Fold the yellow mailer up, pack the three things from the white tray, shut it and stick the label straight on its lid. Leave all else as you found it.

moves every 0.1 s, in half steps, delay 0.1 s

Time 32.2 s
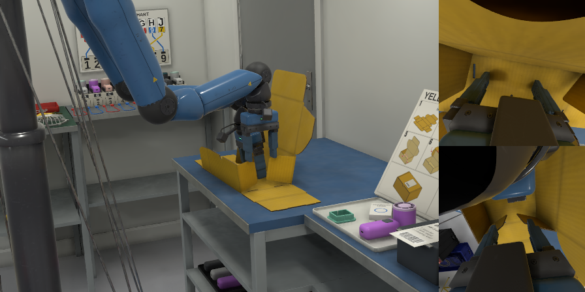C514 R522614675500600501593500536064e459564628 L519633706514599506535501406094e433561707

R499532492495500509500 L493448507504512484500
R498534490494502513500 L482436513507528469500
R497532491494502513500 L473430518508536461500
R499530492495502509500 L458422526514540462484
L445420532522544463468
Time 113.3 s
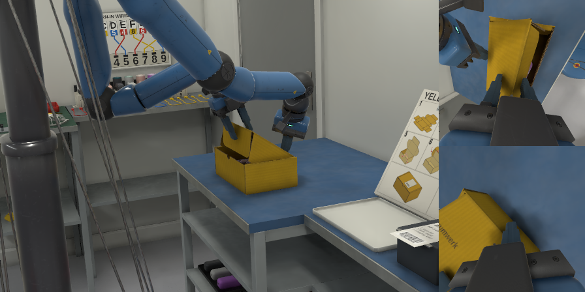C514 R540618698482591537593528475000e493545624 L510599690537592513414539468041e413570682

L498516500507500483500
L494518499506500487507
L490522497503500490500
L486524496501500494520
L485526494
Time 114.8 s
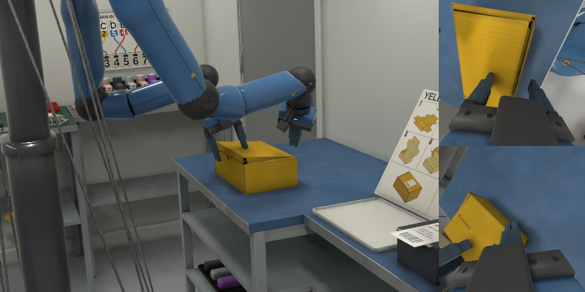C514 R547604680500580560590526465002e478562600 L502613687525596509410527466076e409570682

R522466396528534504508 L500514500
R518480394525536510500 L500512500
R517492389524536516500
R519500388524538518500 L500486500
R519506388523538520505 L500460500498500502480
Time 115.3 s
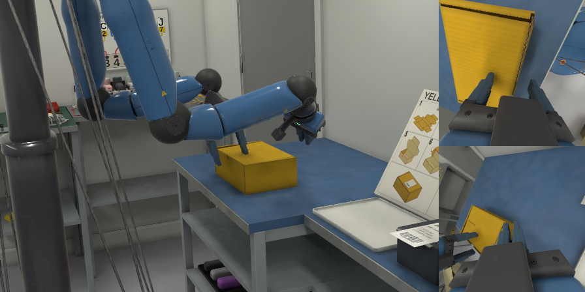C514 R552597654516566574574542447010e467567587 L502616687523597509409525466076e409570682

R519506388525540520500 L500440516488498496500
R519506388526540518500 L494430540475494492462
R517506387526540518500 L504436553469494493500
R517506387526540516505 L525448561466496495460
R519506388528540516500 L547462564466502499460
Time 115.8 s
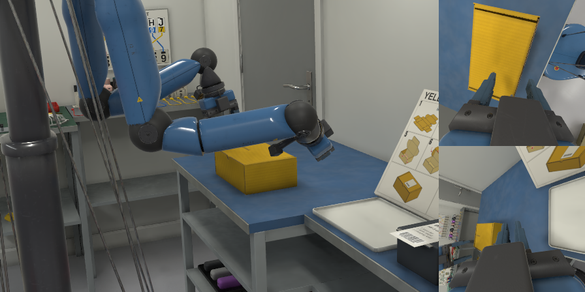C514 R557599622534551579542567439015e457569580 L502601694527596494411522460060e412570682

R519508388530540517500 L563472566465508503460
R521508388530540515500 L571476567463512504469
R521508388530540513505 L571476567458516508500
R519506388533538511500 L547480548469512507500
R517504387533536511500 L515488519488504502500
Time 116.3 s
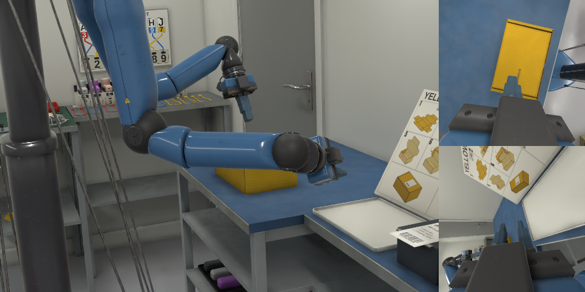C514 R563600588559534573507588454025e455569577 L520592713521587454407503463000e443561702

R516504385533536509500 L498498500
R516504383535536507505
R518506383535532507500
R522508386535530507500
R516506422525522506500
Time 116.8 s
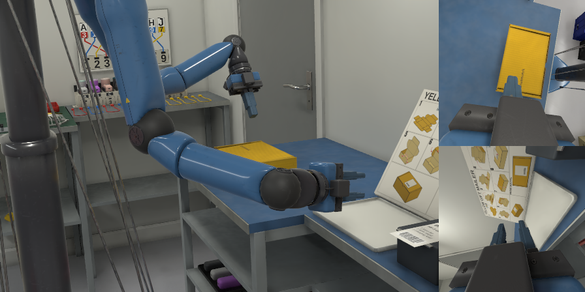C514 R567601556578517560490598486030e462568568 L520591714520585452407502464000e442561702

R507502471
hold
hold
R498498500
hold
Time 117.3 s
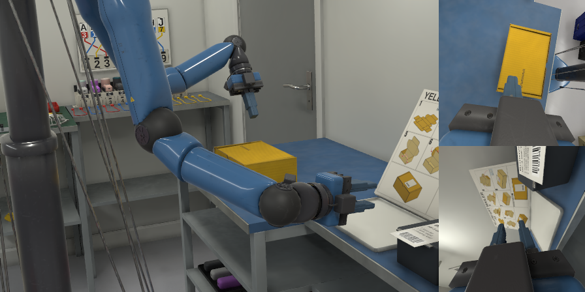C514 R568602550582514555487599495030e463567567 L521591714520585452407502464000e443561702

hold
hold
hold
hold
hold
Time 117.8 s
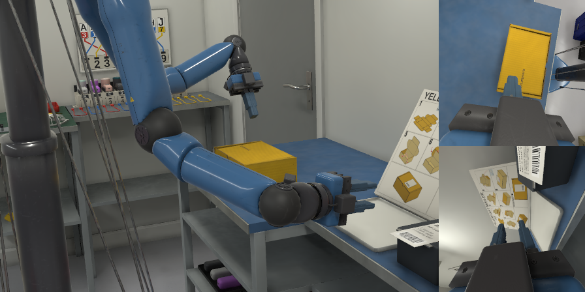C514 R568602549582514555487599494030e463567567 L521591714520586452407502464000e443561702

L502500502
R500500500
hold
hold
hold
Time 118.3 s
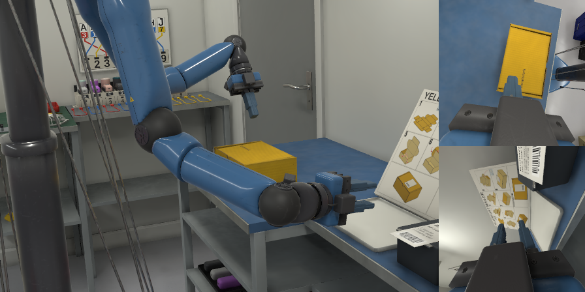C514 R568602549582514555487599494030e463567567 L521591714520586452407502464000e443561702

B500498500
B498492499
B496482499
R501502494502500500500 B493471499
B491464499
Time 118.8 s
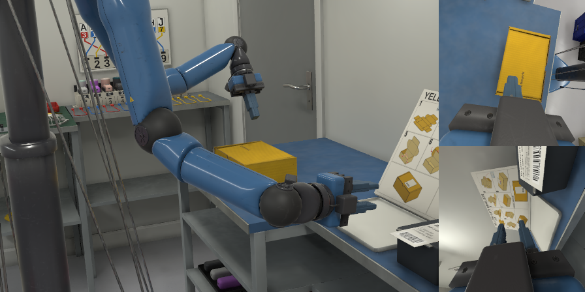C514 R569601543582514555487599494030e464567559 L522592708520585452407502464000e444561695

B490460498
B491460498
B491463499
B493470499
B495480499
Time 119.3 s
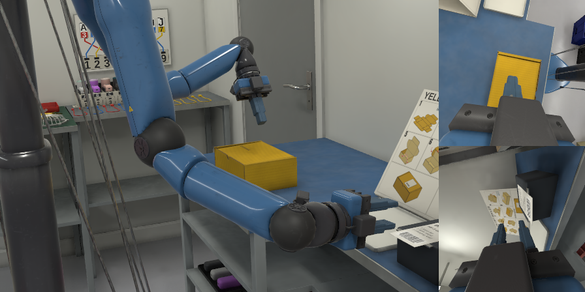C514 R571602520583514555487599496030e466567541 L525591685520586452407502464000e447561677

B498491500
hold
hold
hold
hold
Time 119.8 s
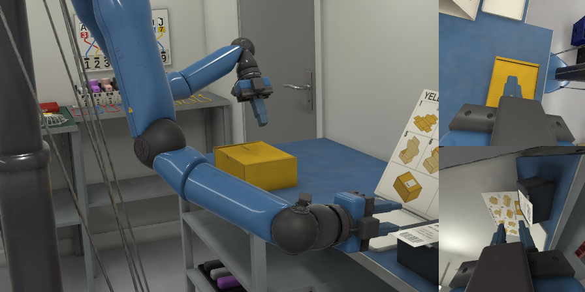C514 R571602518583514555487599495030e467567536 L525592683520585452407502464000e447561671

hold
R504532499503500496500
R509560505503500490500
R516558513503500490500
R524544518503500494500
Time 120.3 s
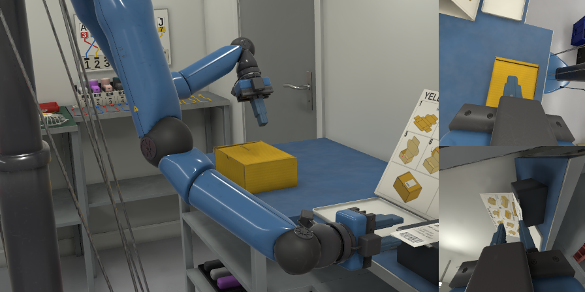C514 R573610518583509555492600497030e470566532 L525591682520586452407502465000e447561671

R531528521
R531516521
R518508513
hold
hold
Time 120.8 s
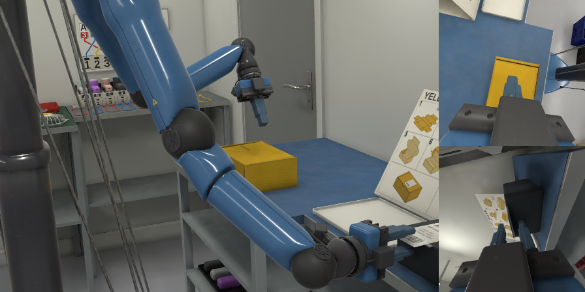C514 R580616523583507555493600498030e480562528 L526591683520586452407502464000e447561671

R500498500500500500470
hold
hold
hold
hold
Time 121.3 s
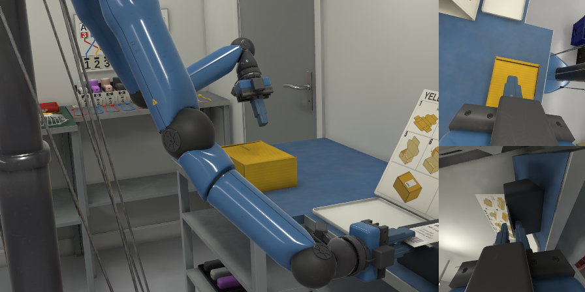C514 R580616523583507555493600498010e480562528 L525591683520586452407502464000e447561671

hold
R498504500
R498494500497500506500
R498482498497500510500
R498464498497500508500
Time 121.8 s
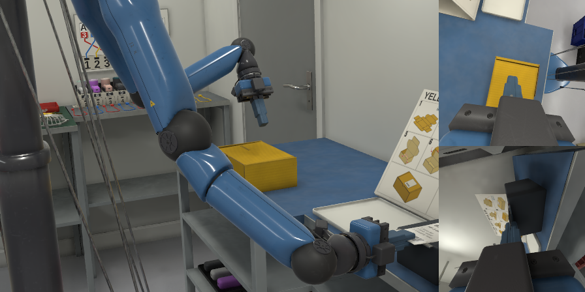C514 R580613523583510555490599497000e477564530 L526592683520586452407502464000e447561671

R496450497497500508500
R494440499497500508500
R494436499499500508500
R496460499
R500488498500500500500
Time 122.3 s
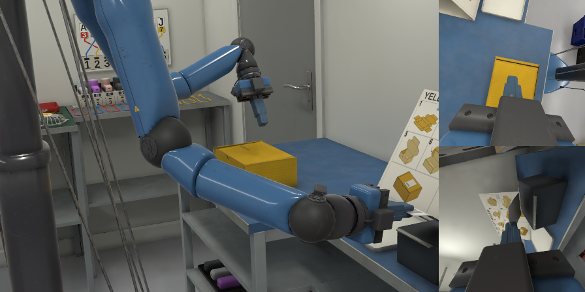C514 R579600522582517555484598494000e469567536 L525591683520586452407502465000e447561671

R500500500
hold
R497500510
R488498555499506496500
R476496604495514493500
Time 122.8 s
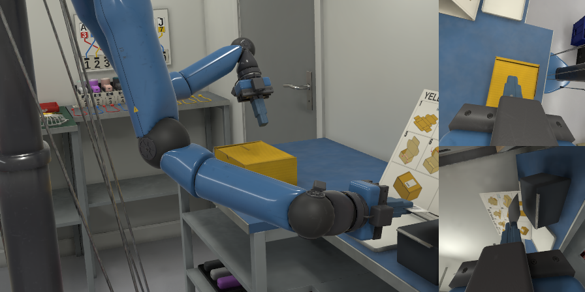C514 R578600527583516553485599494000e465568540 L526591682520586452407502464000e447561671

R469496625497514493500
R464494628499510496500
R461496625500506498500
R457498621
R454498618
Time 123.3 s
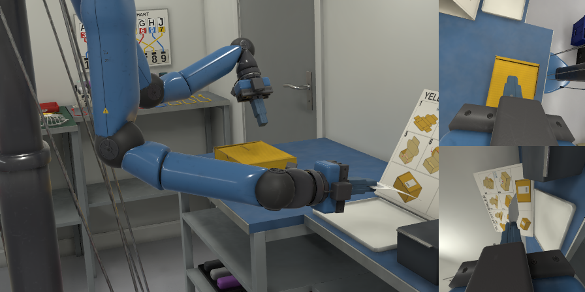C514 R569599558588515546487599493000e445570552 L525592683520585452407502464000e447561671

R452496618502498500500
R447496619502496500500
R445496621502494500500
R447498619500492502500
R448498617500490502500
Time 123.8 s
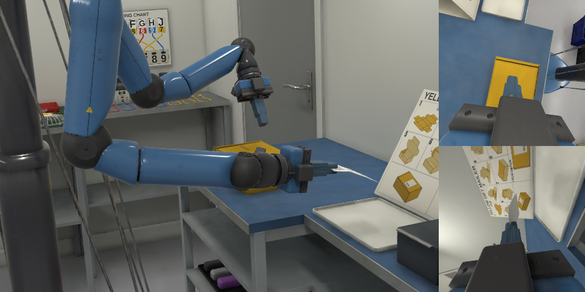C514 R554598595586515548486599494000e430567544 L525591683520586452407502465000e447561671

R448498617502488500500
R448498617502490500500
R445498619500492500500
R445496621502492500500
R445498619502494502500
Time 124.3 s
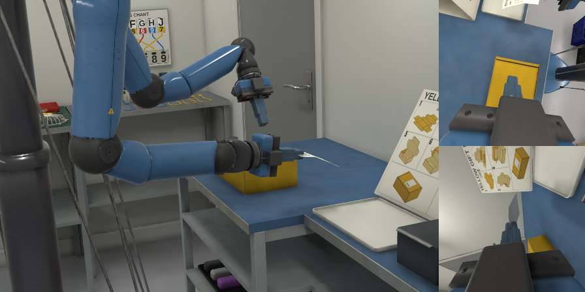C514 R541597624583515554486599494000e436568537 L526591682520586452407502465000e447561671

R447498619
R447498619500500502500
R448498611499502504500
R467498568499502504500
R488498523
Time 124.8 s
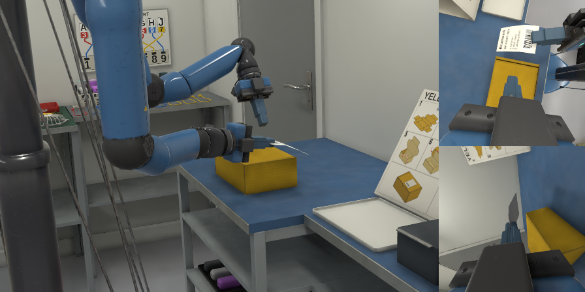C514 R526597656582517554484598494000e451570550 L526592683520586452407502464000e447561671

R500500500
hold
hold
hold
B500503500
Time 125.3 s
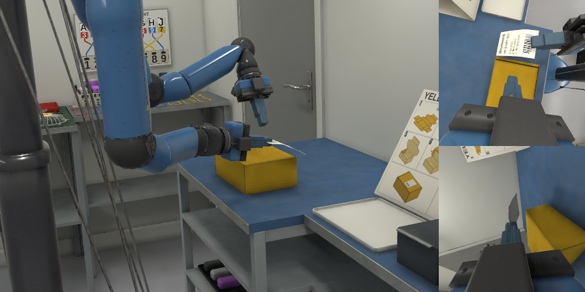C514 R526597655582517554483598494000e451570550 L525591682520586452407502464000e447561671

B499512500
B498523500
B496533501
B495540501
B495543500
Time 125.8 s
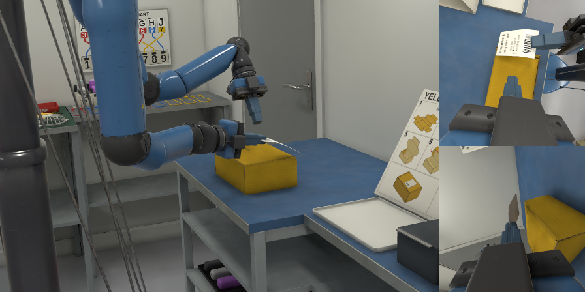C514 R521597668582517555483598494000e444570563 L519591695520586452407502464000e441561684

B496541500
B497536501
B497527500
R503500492502500500500 B498516500
hold
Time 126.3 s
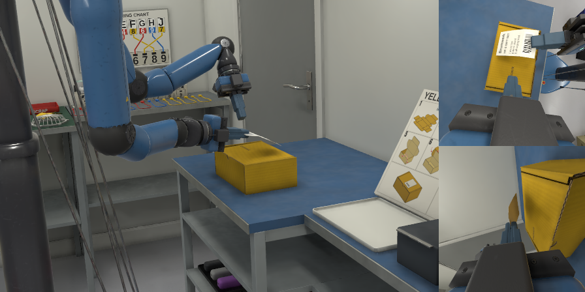C514 R513597684582517554484598494000e438570577 L511592711520585452407502464000e434561698

hold
hold
hold
hold
hold
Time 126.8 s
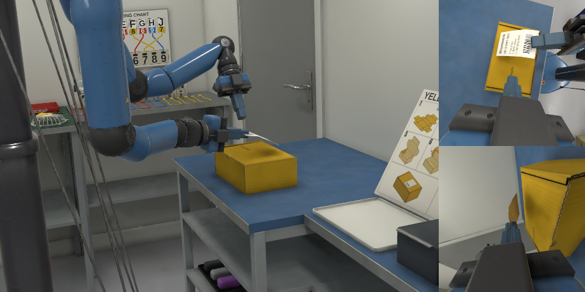C514 R513597683582517555483598495000e437570578 L512591710520586452407502464000e433561699

hold
hold
hold
R499514494 L533518458500502502500
R495526491 L564536423
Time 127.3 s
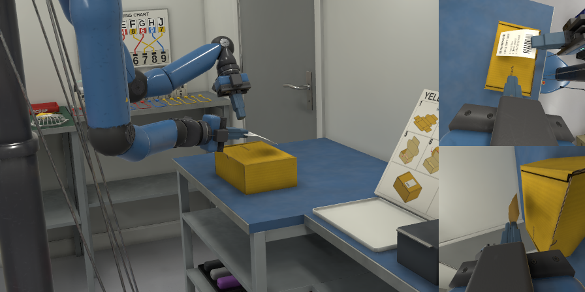C514 R512598684582517555484598495000e437570578 L514593708519585452406501465000e435560699

R495530491 L577544409500504502500
R495528495 L572540416
R492528497 L542524448
R490528498 L513506482500500500500
R490526498 L500498498
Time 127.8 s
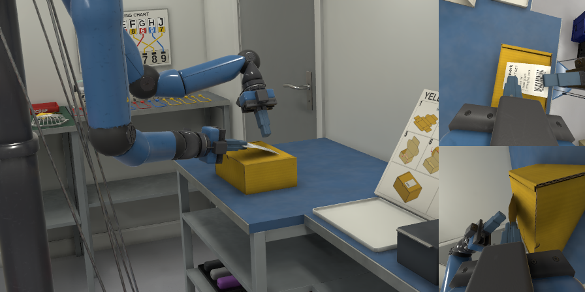C514 R511605682582517555483598495000e437570578 L528601691517586451406500467000e442558694

R492522499 L500502498
R496512499 L507524483
L511544467
L508542475
L503530490
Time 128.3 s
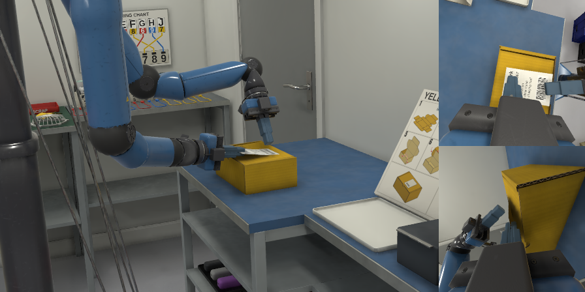C514 R509609682582517555483598494000e437570579 L529608687517586451406499467000e443558693

R500500500 L500520500
R500500502500500500513 L498512502
L498506502
hold
hold
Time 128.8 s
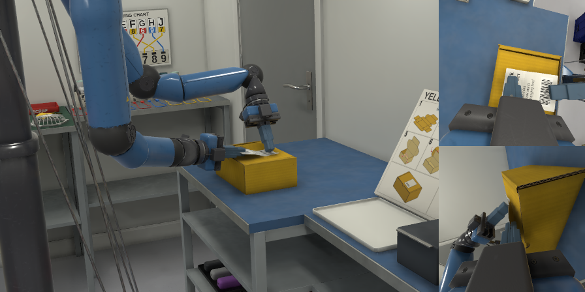C514 R510609682582517554483598494000e437570580 L530611686517586451406500467000e443558692

hold
R500500500
R496500497
R484494487
R472488473500502500509 L500502502500500500528
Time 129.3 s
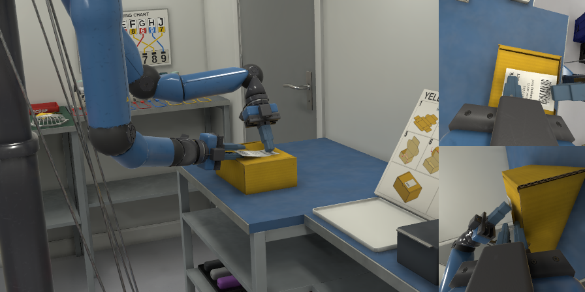C514 R508609681582517555483598494013e437570578 L530611686517585451406500467000e443558692

R489478454502506498500 L496488499
R514470437504512499510 L490474498
R525468431504514499500 L469472489
R525468429505514497509 L448480480
R523468427507516497500 L439498476
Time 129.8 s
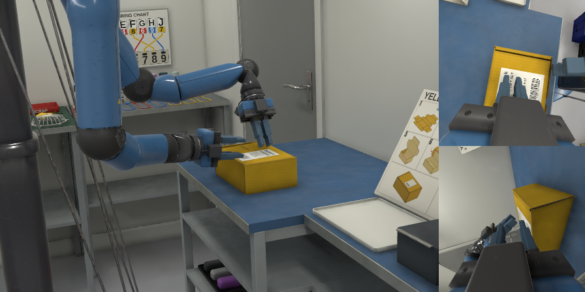C514 R510602667587515548484599498039e433569568 L525607685517586451406500467021e439560691

R523466427507516497510 L443516479
R525466429505516497500 L465526489
R527468429505516497509 L490528497
R527470429507514497500 L502524500
R524472433505514497500 L502516500
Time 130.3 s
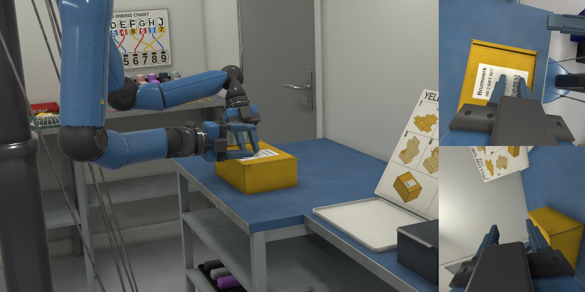C514 R516593646593511536486599506060e426567558 L515612681517585451406500467028e428565688

R514482460503510496500
R506494489
hold
hold
hold
